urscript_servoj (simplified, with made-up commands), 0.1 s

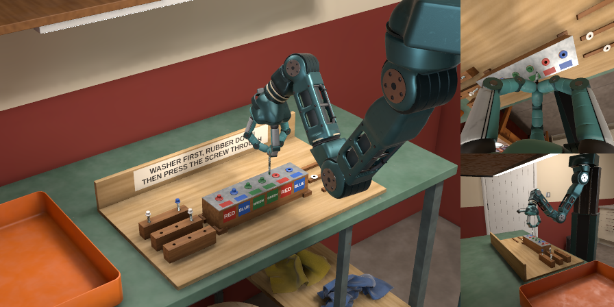R joints 35 26 115 28 -108 153, 455 -200 154, -1 1 -100, -99 -16 0, 4, tips 0 -10 136, 9 5 136, -9 5 136. Torso joints 712. Base. Camera -156 1149 987, 41 -77 -49, -88 -47 -1
servoj([0.6064, 0.4527, 2.0034, 0.4893, -1.8812, 2.6716])
rq_move(248)
set_thumb([0.000, -0.010, 0.136])
set_index([0.009, 0.005, 0.136])
set_middle([-0.009, 0.005, 0.136])
set_torso([0.712])
set_base([0.000, 0.000, 0.0000])

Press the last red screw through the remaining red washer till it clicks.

servoj([0.6545, 0.4592, 1.9780, 0.4956, -1.8642, 2.6409])
rq_move(255)
set_thumb([0.000, 0.000, 0.128])
set_index([-0.006, -0.004, 0.124])
set_middle([0.006, -0.004, 0.124])
